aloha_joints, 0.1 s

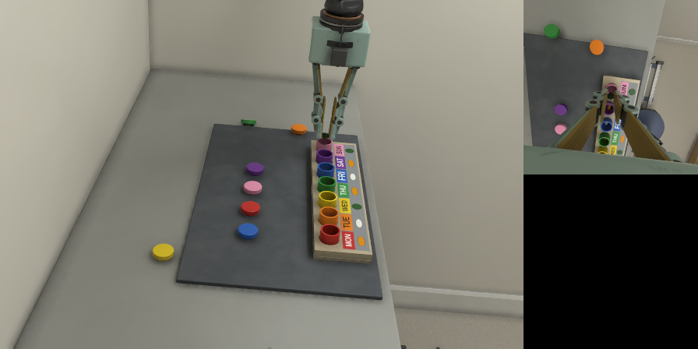R joints 20 37 110 2 33 36, 704 -233 92, -1 2 -100, -83 -55 0, 16. Torso joints 144. Base. Camera 103 904 766, 47 -70 -54, -80 -59 7
[0.340, 0.648, 1.928, 0.030, 0.581, 0.622, 0.09, 0.144, 0.000, 0.000, 0.000]

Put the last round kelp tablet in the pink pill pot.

[0.341, 0.660, 1.932, 0.005, 0.551, 0.643, 0.07, 0.145, 0.000, 0.000, 0.000]
